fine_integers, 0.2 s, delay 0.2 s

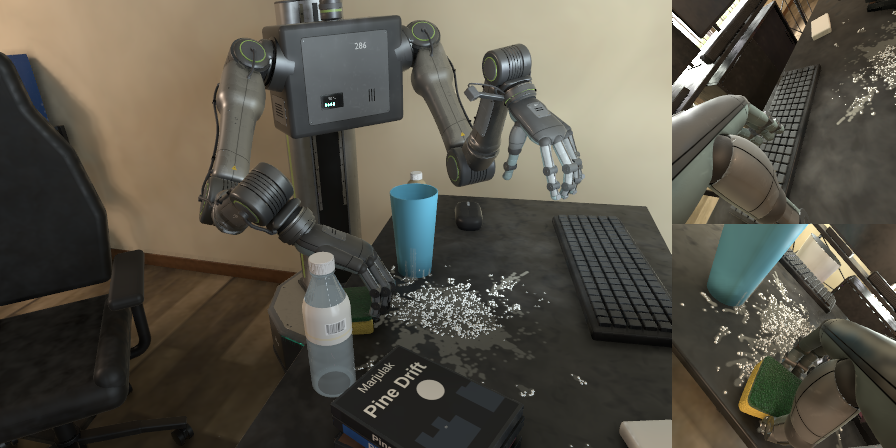R 757 -297 22, 10 3 -99, 43 90 7, 54, tips 18 19 148, 25 91 149, 5 91 149, -15 87 145, -33 88 130. L 695 138 132, 0 0 -100, -100 0 0, 114, tips 18 13 147, 25 -124 148, 5 -124 149, -15 -125 145, -33 -123 122. Camera 1369 -561 471, -85 34 -41, 40 91 -8
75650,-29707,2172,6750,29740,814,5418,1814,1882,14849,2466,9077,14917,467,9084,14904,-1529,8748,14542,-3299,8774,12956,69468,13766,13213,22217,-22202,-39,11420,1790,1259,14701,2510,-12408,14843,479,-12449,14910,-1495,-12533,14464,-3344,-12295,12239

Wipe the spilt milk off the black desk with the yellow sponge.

75308,-29658,2027,6736,29810,812,3969,1804,2285,14794,2474,8961,14911,477,8982,14890,-1511,8542,14516,-3286,8836,12958,69491,13791,13195,22222,-22204,-20,11420,1789,1259,14701,2510,-12408,14843,479,-12449,14910,-1495,-12533,14464,-3344,-12295,12239
